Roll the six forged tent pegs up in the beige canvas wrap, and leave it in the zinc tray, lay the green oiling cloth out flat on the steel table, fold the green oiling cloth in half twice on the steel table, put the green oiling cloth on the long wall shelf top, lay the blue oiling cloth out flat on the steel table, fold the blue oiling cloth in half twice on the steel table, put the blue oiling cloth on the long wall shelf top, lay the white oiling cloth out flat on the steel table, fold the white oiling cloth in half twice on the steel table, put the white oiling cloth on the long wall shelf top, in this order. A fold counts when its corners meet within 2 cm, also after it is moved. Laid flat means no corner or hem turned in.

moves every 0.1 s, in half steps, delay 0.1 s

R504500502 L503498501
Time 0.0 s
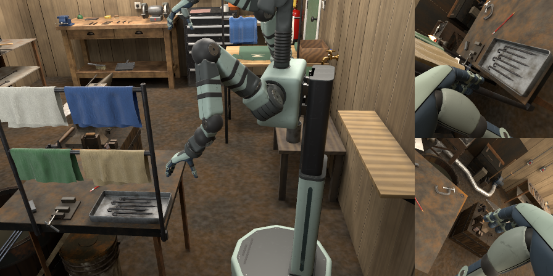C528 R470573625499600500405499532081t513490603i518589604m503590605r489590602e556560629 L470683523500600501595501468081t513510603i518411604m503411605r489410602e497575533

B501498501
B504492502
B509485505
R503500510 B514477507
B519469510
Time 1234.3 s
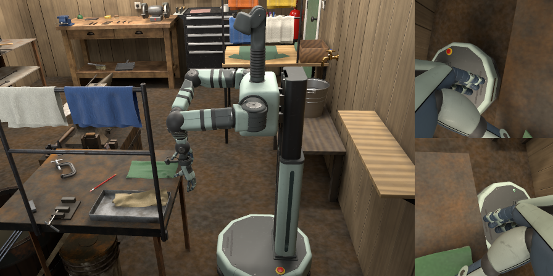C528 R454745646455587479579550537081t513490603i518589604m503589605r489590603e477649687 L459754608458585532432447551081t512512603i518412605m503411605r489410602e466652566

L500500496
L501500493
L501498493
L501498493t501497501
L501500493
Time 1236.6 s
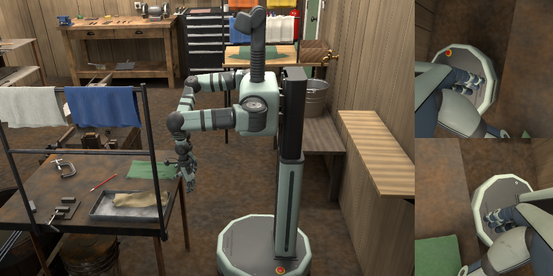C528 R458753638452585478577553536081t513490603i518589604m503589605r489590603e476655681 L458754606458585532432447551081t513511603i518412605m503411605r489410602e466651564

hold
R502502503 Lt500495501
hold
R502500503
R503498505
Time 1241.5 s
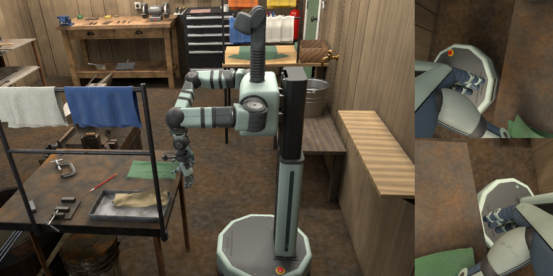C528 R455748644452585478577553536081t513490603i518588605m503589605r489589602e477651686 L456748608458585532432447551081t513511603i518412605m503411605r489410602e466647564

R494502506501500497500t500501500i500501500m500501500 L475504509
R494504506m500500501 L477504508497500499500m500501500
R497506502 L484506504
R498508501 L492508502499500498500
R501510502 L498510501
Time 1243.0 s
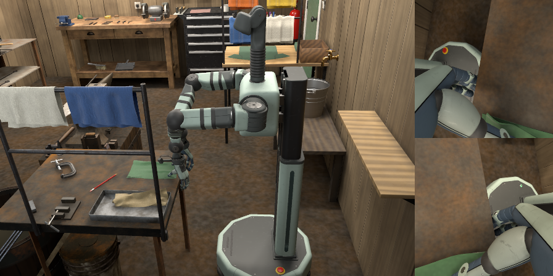C528 R454753645451584477576554535079t513493604i518582606m503585605r489584603e477654686 L451753610457584532433446551081t513508604i518416606m503415605r489415602e466651568

R505498497t500502500i500503499m500497500r500498500 L508498502502500503500t499494501i500502500m500503500r500501500
R507500496498500504500t500502500i500504498m500496500r500497500 L507500501503500505500t499499500i500503500m501500500r500503500
R507500496497500506500t499498500i500504498m500496500r500496500 L507502501505500504500t500493501i500502500m500502500r500504500
R508498498497500506500i500499498m500496499 L508500502505500504500t500499500i500499500m500502500r500501500
R508498498498500505500t499503501i500504499m500500499r500499500 L508498502503500505500t500495500i500502500m500505500r500502500
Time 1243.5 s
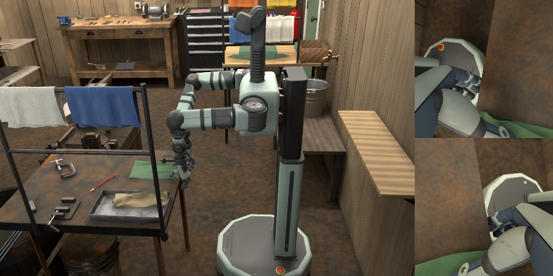C528 R455753644446581475573559534073t513494605i517578607m503580605r489578602e477654688 L453753610453581536435441548071t513503605i518420606m503419605r489421602e466651565

R507498496497500506500t500513502i500501500m500498500 L508500502503500505500m500505500r500504500
R507498496497500506500t500502500i500504499m500497501r500498500 L507500501503500505500t499496500m500505500
R507498496497500506500t500502499i500498499m500495501r500496500 L507498501504500507500t499495500i500502499m500505500r500504500
R506500499495500507500t500504499i500494499m500495500 L507498501507500508500t500495500i500502499m500505500r500504500
R506500499496500509500t500508499m500495499r500496500 L508498502507500508500t500495500i500503500m500504500r500504500
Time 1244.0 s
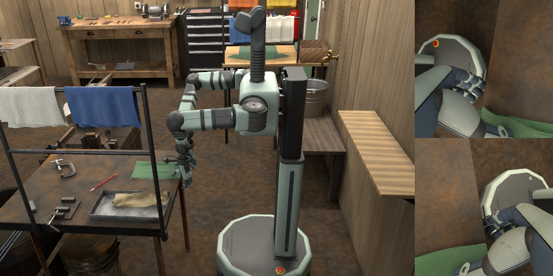C528 R456753643442577473570564533065t512500605i517579607m503576606r489576602e477654690 L454753611449577538438436546062t512499604i517423605m504426605r489426602e466651564

R508498498496500509500t500509500i500494499m500495500r500496500 L508500502505500509500t500495500i500506500m500504500r500504500
R510498497496500509500t500503500i500498500m500495500r500496500 L508500502505500509500t500495500m500503500r500503500
R508500498496500509500t500504500i500497500m500495500r500495500 L507500501507500508500t500495500i500505500m500504500r500504500
R507500496495500512500i500496500r500496500 L507500501508502509500t500495500i500505500
R507500496493500513500t500504500i500497500m500496500r500495500 L507500501509502511500t500495500i500505500m500504500r500504500
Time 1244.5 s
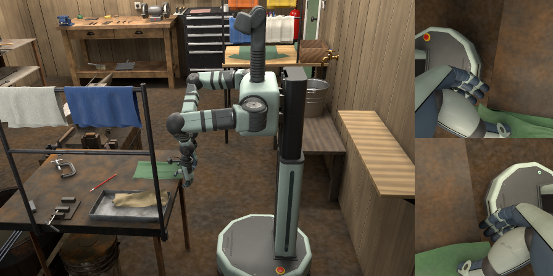C528 R458752642435569470563572530049t512508605i517571606m504567605r490569602e478655693 L455753612443570543444428542049t513493604i517431605m504432605r489432602e466652560

R508500498493500513500t500504500i500496500 L507500501509500511500t500495500i500504500
R508500498493500513500t500504500i500496500m500497500r500497500 L508500502509500511500t500495500i500504500m500503500r500503500
R506500499495500512500t500504500i500496500 L508500502509500511500t500495500m500502500
R506498499494500510500t500504500i500495500r500498500 L505498502506500510500t500495500m500502500r500502500
R505498497495500507500t500502500i500499500r500498500 L504498500504500507500t500498500m500501500
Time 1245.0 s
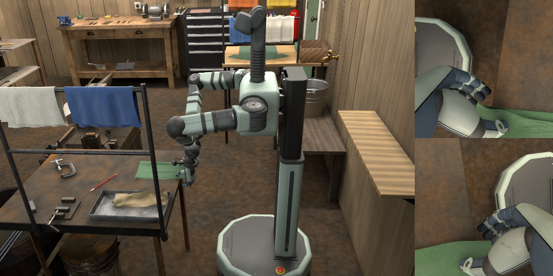C528 R459752642428561467555579526041t512512605i517566606m504564605r490565603e480657696 L457752612437561548451421536040t513489604i517437605m504436605r489436602e466653557

R503500498498500505500t501510499i500494499m500496500r500495500 Lt500492499i500505499m500503499r500505500
R502500499t500501500i501499500m500499500r500500499 L503500501501500502500t500499500i500501500m500501500r500500499
Rt500504500i500497500m500499500r500499500 Lt500496500i500501500m500501500r500501500
Rt500501500i500501500m500502500r500502500 Lt500498500i500498500m500499500r500498500
Ri500501500m500501500 L502500499t500497500
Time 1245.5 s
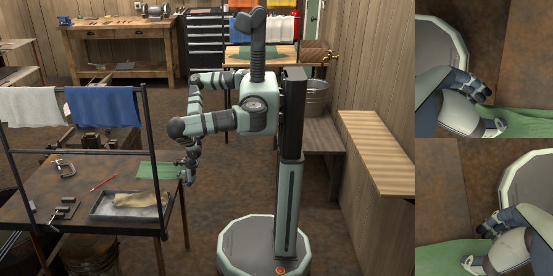C528 R459752641426558466552582525036t513514605i517562605m504563605r490563602e480658697 L457752612435558549453419535036t513486605i517438605m504438605r489438602e467654556

hold
Rt500502500 L503498501t500496500
R500496500 L501496502r500499500
R499492498501500497500t500503499 L500492504499500498500
R501488497502500496500i500501500m500501500r500501500 L500488504498500497500i500499501m500499501
R500484496502500496500t500500499e498494497 L499486507498500497500m500499500
R500482496502500496500t500499500i500499500m500499500r500499500 L500484509498500497500t499500500m499500500
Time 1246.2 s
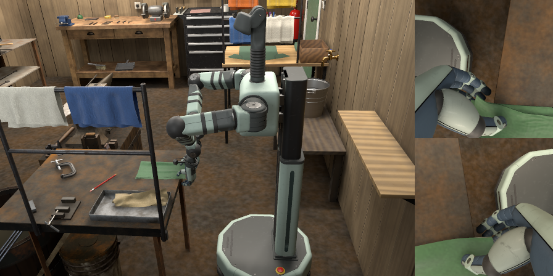C528 R459751641427559466554580525034t513517604i518563605m504563605r490564602e480657697 L457751613436560548452420536034t513483605i517437605m504437605r489436602e466653557

R502484495502500496500i500499500m500499500r500499500 L503482510t500501500i500501500m500501500r500501500
R502482492t500501501m500498500r500498500 L505482509t500501500i500502500
R504484491t500504500i500497500m500499500r500499500 L504484507m500501500
R504486491t500501500i500498500m500499500r500498500 L504486507t500498500i500503500m500502500r500502500
R502492495499500498500t500501500r500498500 L505492504499500498500t500497500m500501500r500505500
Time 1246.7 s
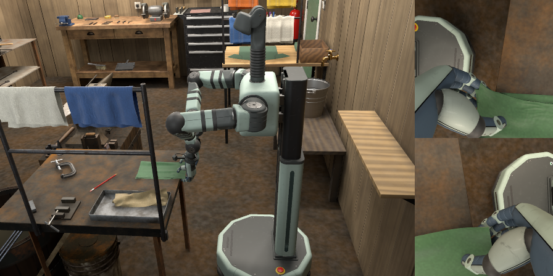C528 R459746639429562467556579527031t513518604i518561605m504562605r490562602e479654695 L457747615437561548451421537033t512484605i517438606m503438605r489437602e466649559

R502496499501500497500t500508499i500496499m500497499r500494500 L504496502498500497500t501490498i500507498m500503499r500507500
R503498501502500496500t500501500i500498500m500499500r500499500 L503498501496500498500t500498500i500503500m500503500r500502500
R503500498502500496500t500502500i500496500m500496500r500497500 L502498499496500498500t500498500i500502500m500501500r500503500
R503500498502500495500t500502500i500496500m500496500r500497500 L503500498497500495500t500491498i500505499m500502500r500504500
R504500500502500495500i500495500m500496500r500495500 L503500498497500495500t500499500i500502500m500502500r500503500
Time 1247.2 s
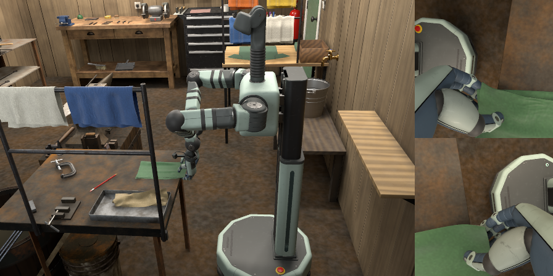C528 R459746639430564468558577527024t513521604i517557605m504559605r490558602e478653694 L458746615439564546449423539024t513478604i517443605m503441605r489443602e466648561

R503498501502500496500t500503500i500496500m500496500r500496500 L503500501498500497500t500498500i500503500m500505500r500503500
R503500501502500496500t500503500i500496500m500496500r500495500 L503500501496500498500t500500501i500503500r500503500
R504500500502500496500i500497500m500496500 L504500500496500498500t500498501i500504500m500505500r500504500
Rt500503500i500496500m500496500r500496500 L504500500498500497500t500497500i500504500m500505500r500504500
R503500501501500497500t500503500m500496500r500497500 L503500498t500496500i500504500m500505500r500503500
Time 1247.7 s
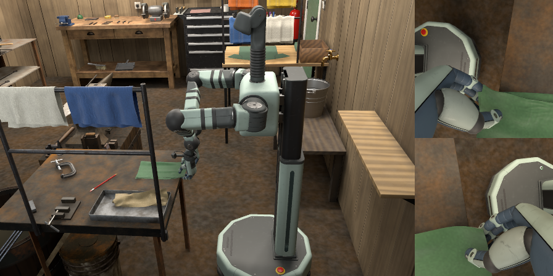C528 R460746639433567469561574529015t513525604i517551605m504553605r490551602e478653693 L458746615441567544446426541014t513474604i517449605m503446605r489448602e466648562

R503502501501500497500t500503500i500496500m500496500r500496500 L503500498499500498500t500496500i500504500m500505500r500504500
R504502502501500497500t500503500i500495500m500496500r500494500 L503500498t500496500i500504500m500505500r500505500
Rt500503500i500495500m500495500r500494500 L502500499499500498500t500496500i500504500m500505500r500505500
R503500501502500499500t500504500i500494499m500495500r500494500 Lt500496500i500505500m500505500r500506500
Ri500494499m500495500r500494500 L502500499499500498500t500496500i500505500m500505500r500506500
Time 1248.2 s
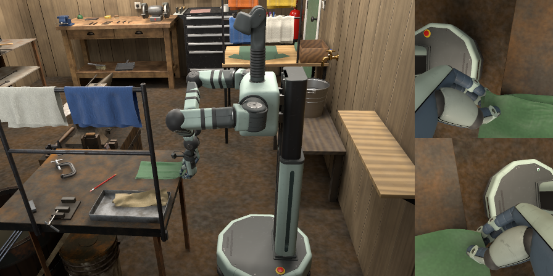C528 R460747639435569469563572529003t513530604i518544606m504546605r489543603e478653692 L459747615442569544445428541002t513469605i517455606m503455605r489456602e466648562

R503498501t499504500i500495499m500495500 Lt500494500i500506499m500505500r500505500
Rt499505500i500495499m500495500 Lt500492500i500507498m500506500
Rt500507499m500495499 Lt500488496i500508497m500504498
Rt501513496i499492497m500496498 Lt502476490i498515494m501508496
Rt502524490i498486493m501493495 Lt503466483i497520490m501510494
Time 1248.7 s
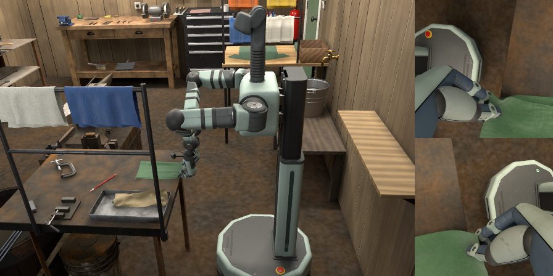C528 R461747639435569470563572530000t513529606i518542606m503541606r489538603e478653692 L459747615443569544444428542000t513469606i519456606m503459606r489461603e466648562

Rt503532484i497481490m501490494 Lt503466483i496520490m501510494
hold
hold
Rt503530485 Li497521490
hold
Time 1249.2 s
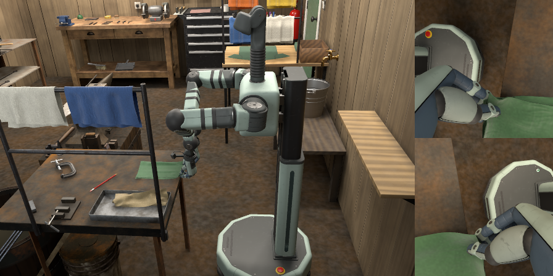C528 R460747639435569470563572530000t513531605i518542605m504541606r489538603e478653692 L459747615443569544444428542000t513468606i518456606m504459606r489461603e466648562

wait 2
R502496499 L503496498
R504490500 L504490500e499504494
R506482499499500498500 L506482499e501496493
R507474501 L508476498501500497500
R509468500499500498500 L508468498
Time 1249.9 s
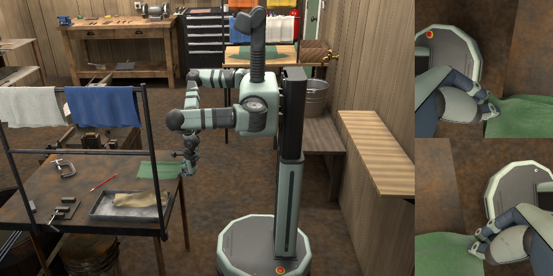C528 R461744639435570469563572529000t513532605i518542605m504541606r489538603e478651693 L460745615443570544444428542000t513468606i518457606m504459606r489461603e466648561

R511464499498500497500 L509464500501500497500
R509462500498500497500 L511462499501500497500
R509462500498502497500 L511462499501498497500
R511460499498502497500 L511458499502496496500
R511456499498502497500 L511458499
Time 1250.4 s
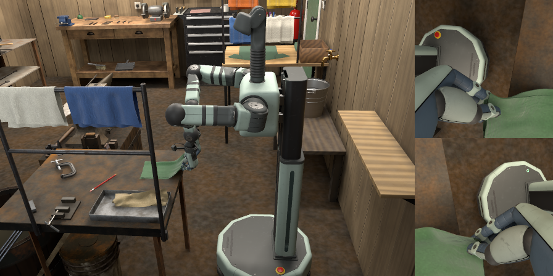C528 R463735639437571468566570528000t513532605i518542605m504541606r489538603e479645695 L462735614445571544442429541000t513468606i518457606m504459606r489461603e467641559

R512456498498504497500 L511456499502496496500
R512456500498504497500 L511456499502496496500
R510462501498504497500 L511462499502496495500
R506470499496504498500 L507470501500496496500
R500480500498506497500 L500480500500496496500
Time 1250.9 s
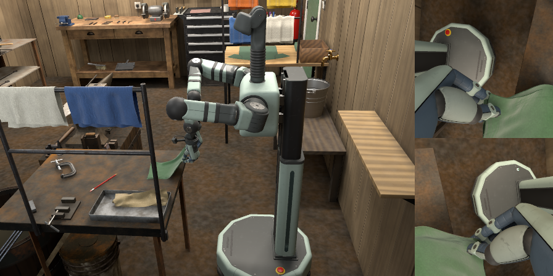C528 R466724639438572469569569524000t513532605i518542605m504541606r489538603e481637697 L464724614446572543438431537000t513468606i518457606m504459606r489461603e469633555

R493488499497506495500 L492488502502496495500
R478492501496506493500 L479492503503494494500
R467494503496506493500 L469494502503494494500
R463494503497504495500 L463494503502494495500
R465496504498504497500e498508501 L465496504500494496500
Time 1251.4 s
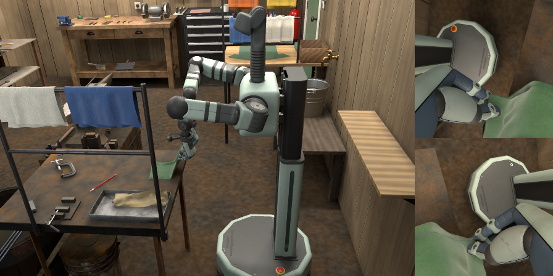C528 R459722639441575470574565518000t513532605i518542605m504541606r489538603e482635699 L458722615448575542432435533000t513468606i518457606m504459606r489461603e469631554

R474498503 L474498503501496497500
R485500502499502498500 L485500502
R496500500 L493500499
R500498500 L499498498500500500500
hold
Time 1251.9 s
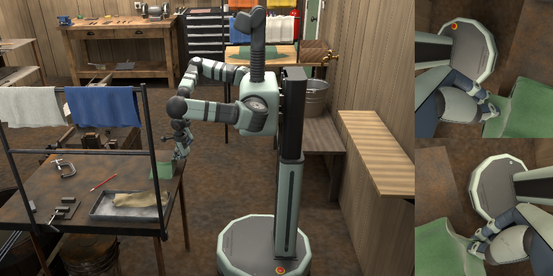C528 R455721640442576470575564516000t513532605i518542605m504541606r489538603e481636699 L454722615449575541430436531000t513468606i518457606m504459606r489461603e469631554

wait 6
R499500503 L500500500
R494502501502502499500 L496502500499500498500
R487504501501502497500 L487504501498498497500
R479508500500502496500 L479508500500498496500
R473510501500502496500 L477512499500498496500
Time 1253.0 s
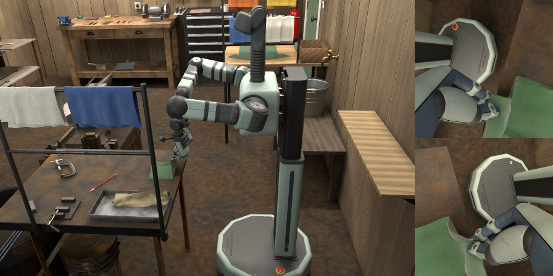C528 R453722640442576471576563516000t513532605i518542605m504541606r489538603e481637698 L452722615449576540429437531000t513468606i518457606m504459606r489461603e469631555

R469512502500502496500 L475514500498498497500
R470514501502502495500 L473514501497498495500
R471516502502502495500 L472514500499496494500
R471516502500502496500 L473516501500496496500
R471516502500504496500 L475518500500498496500
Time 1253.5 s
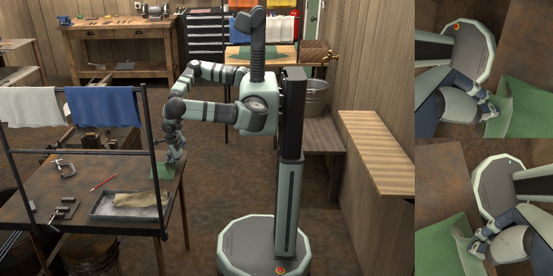C528 R444727640446580472579559515000t513532605i518542605m504541606r489538603e479640693 L444727616453579538425441530000t513468606i518457606m504459606r489461603e467635559

R473518501502504495500 L477518499497498495500
R475520500502502495500 L478518501497498495500
R476520502500502496500 L478520501499498494500
R476520502500502496500 L479522500500498496500
R478524501502502495500 L479524500500498496500
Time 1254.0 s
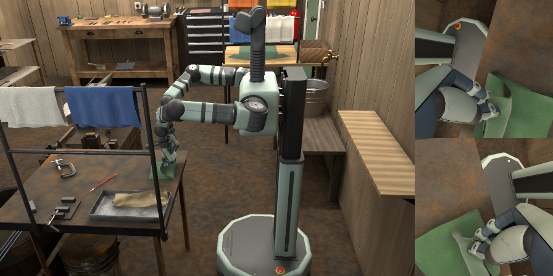C528 R438731641449582474582555513000t513532605i518542605m504541606r489538603e477643687 L438732616456582536422445530000t513468606i518457606m504459606r489461603e467639564

R478526501502502495500 L479524500497498495500
R479526500500502496500 L481526499497498495500
R480526502500502496500 L482526501499498494500
R483524503502502495500 L487524501500496496500
R487520501502502495500 L488520500498498497500
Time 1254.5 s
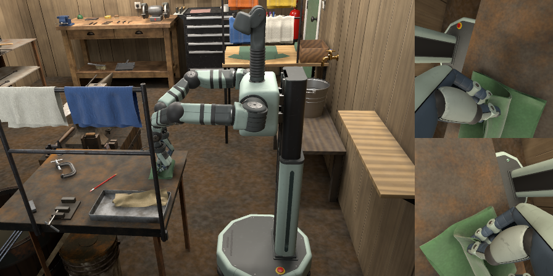C528 R431739641453585475586551512000t513532605i518542605m504541606r489538603e475649679 L432739617460585534419450529000t513468606i518456606m504459606r489461603e466645572

R491514500 L493514499
R497508502 L497508499499500498500
R501502502
hold
hold
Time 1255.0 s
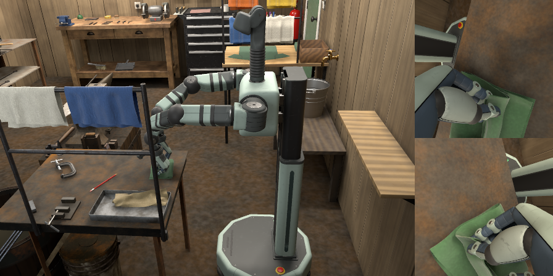C528 R429743641455586476587548511000t513532605i518542605m504541606r489538603e475652673 L430743617462586533417452529000t513468606i518456606m504459606r489461603e466649576

hold
L502498496
R503496498 L502496495
R505494497 L503494494
R505492497 L505494493
R503494498 L505494493
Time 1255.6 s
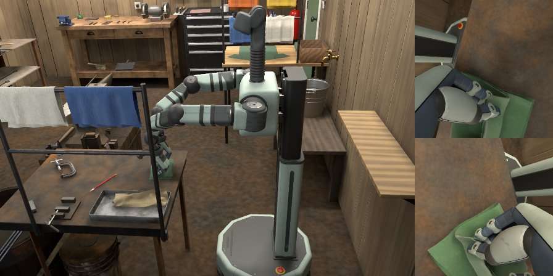C528 R429742640455586476587548511000t513532605i518542605m504541606r489538603e475652673 L430742616462586533417452529000t513468606i518456606m504459606r489461603e466648575

R503498498 L503496494
R504500500 L503500494
R504500500
R503502501 L504502495
R504502502
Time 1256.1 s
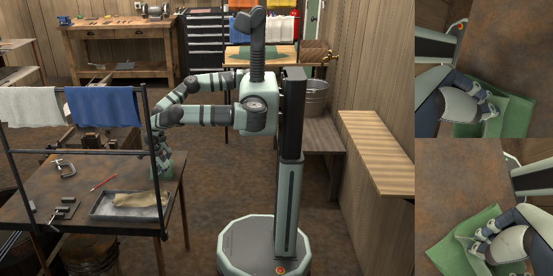C528 R429742640455586476587548511000t513532605i518542605m504541606r489538603e475652672 L430742615462586533417452529000t512468606i518457606m504459606r489461603e466648574

hold
L503500498
hold
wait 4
R501498502t503527487i497483492m501492495r500501500 L502498499t504469485i497518491m500509495
Rt501517493i499492496m500498497r500504500 L499498498t502481492i498510495m500503497r500496500
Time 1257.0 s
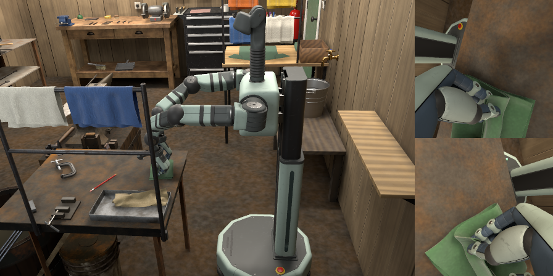C528 R429742640455586475587548511000t513532605i518542605m504541606r489538603e475652672 L430742615462586534417452529000t513468606i518456606m504459606r489461603e466648574

R499496503t499505498i499501499m499503499r500506500 L499496498t500493498i499503499m499499499r500495500
Rt499498500i499509501m498508500r500508500 L499496498t500501499i499497499m499494499r500493500
R498496501t499500500i499504500m499504500 L498496501t500499499i500500499m499496500
R498496501t500496500i499505499m499507500r500507500 L498496501t500502499i500496499m500494500r500494500
R497494499t500498500i500501499m500502500r500503500 L499494503t500500499i500499499m500498500r500498500
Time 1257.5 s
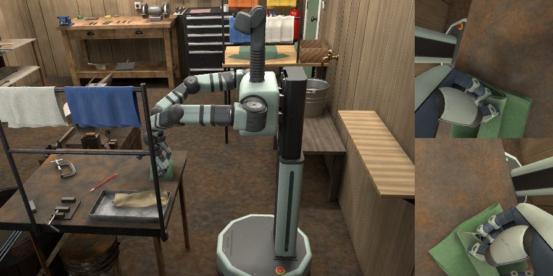C528 R428742640455586476587548511005t512531605i518548605m503548605r490548602e475652671 L429742615462586533417452529003t512468605i518454605m503453605r489453602e466648575

R497494499t500495500i500504500m500505500r500505500 L497494502t500503500i500496500m500496500r500496500
R499494498t500498500i500502500m500501500r500502500 L497494502m500498500
R497494499t500495500i500505500m500504500r500505500 L497494502t500506500i500494500m500495500r500494500
R496494500t500498500i500502500m500502500r500502500 L497494502t500503500i500497500m500498500r500497500
R497494499t500495500i500505500m500505500r500505500 L497494502t500506500i500495500m500495500r500495500
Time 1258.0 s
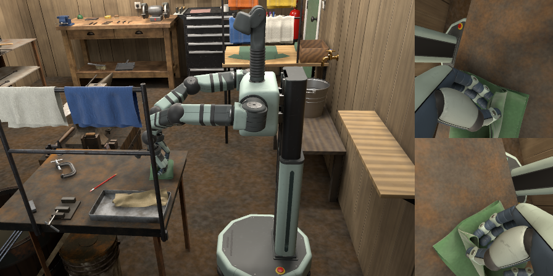C528 R426741640455586476587548511016t512525605i518554605m503554605r489554602e475652669 L427741615462586533417452529013t512473604i518448605m503448605r489447602e466648576

R497494499t500498500i500502500m500502500r500502500 L497494502t500502500i500498500m500498500r500498500
R497494499t500495500i500505500m500505500r500505500 L497494502t500505500i500496500m500495500r500495500
R498496501t500498500i500502500m500502500r500502500 L498494501t500502500i500498500m500498500r500498500
R500496500t500495500i500504500m500504500r500505500 L500496500t500505500i500495500m500495500r500495500
Rt500495500i500505500m500505500r500505500 L500498500t500507500i500494500m500494500r500494500
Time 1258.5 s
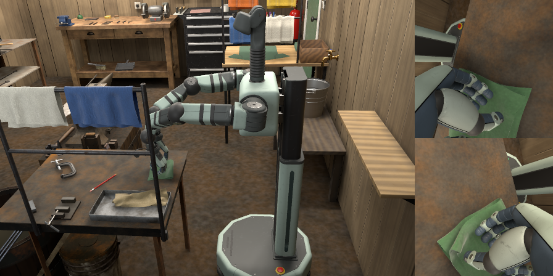C528 R425740639455586476587548511025t512521605i518558605m503559605r489559602e475652667 L426740616462586533417452529023t512478604i518443605m503443605r489442602e467648577

R503498501
hold
L504498500
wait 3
R505498502
R507498501
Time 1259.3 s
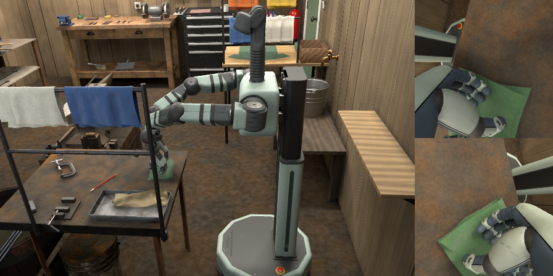C528 R425740639455586476587548511034t512517605i518563605m503563605r489563602e475652667 L426740616462586533417452529034t512484604i518438605m503437605r489437602e467648578

hold
hold
hold
R503496501t501499500r500501500 L503496501i500499500m500499500r500499500
R504492500i500501500m500501500 L503492501t501501500i500498500
R506486499502500499500t500497500i500502500m500502500r500502500 L505486502498502501500t501502500i500497500m500497500r500498500
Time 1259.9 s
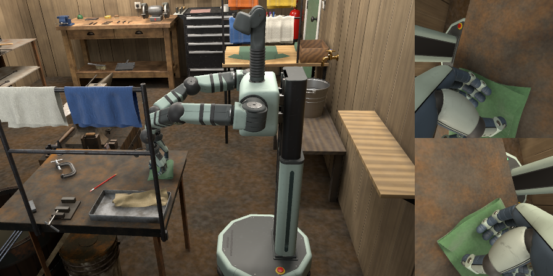C528 R425739639455586476587548511035t513516605i518563605m503563605r489564602e475651668 L426739616462586533417452529035t512484604i518437605m503437605r489436602e467647578

R506484499t500497500i500502500 L505484502t500502500m500498500r500498500
R504488500502500499500 L505488502499502503500
Lt500501500e502492503
R504496500t500498500i500502500m500502500r500502500 L502496499t500502500i500498500m500498500r500498500
R506490499502500499500t500497500i500503500m500503500r500503500 L504488500498502501500t500503500i500497500m500497500r500497500
